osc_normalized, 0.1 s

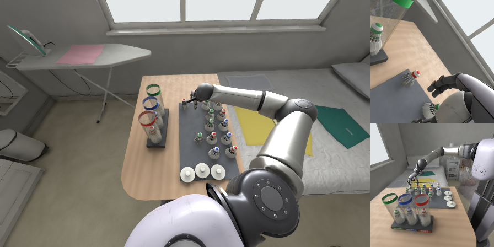R 533 -238 211, 1 1 -100, 98 -20 1, 50, tips 13 8 104, 20 71 105, 6 71 106, -9 34 55. Base. Head -21 57. Camera 116 -27 733, 50 -19 -84, -36 -93 0

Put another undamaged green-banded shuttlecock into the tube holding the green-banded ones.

[-0.071, -0.096, -0.089, -0.005, 0.002, -0.060, -0.25, 0.000, 0.000, 0.000, 0.000, 0.000, 0.000, 0.000, 0.000, 0.000, 0.000, 0.000, 0.000, 0.000, 0.000, 0.000, 0.000, 0.000]
